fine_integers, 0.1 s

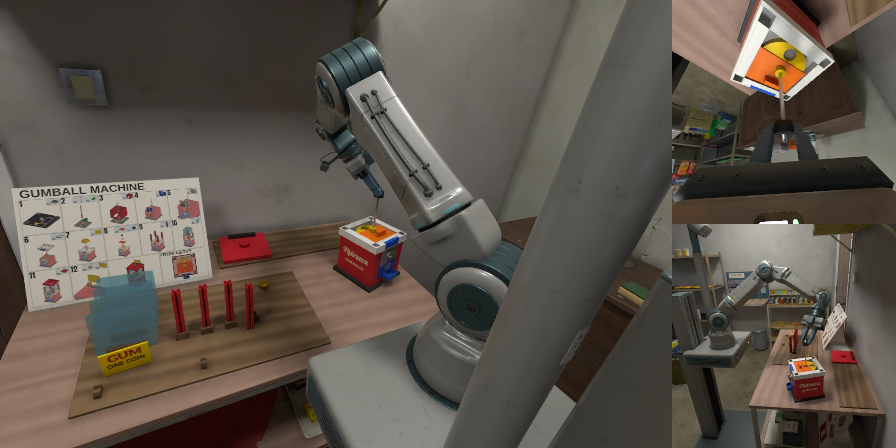R 565 -152 287, -36 -57 -74, 84 -54 1, 28. Base. Camera -167 377 615, 78 -43 -45, -44 -89 9
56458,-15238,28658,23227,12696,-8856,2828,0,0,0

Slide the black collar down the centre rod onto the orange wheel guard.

56467,-15229,27998,23227,12693,-8857,0,-1,0,-2
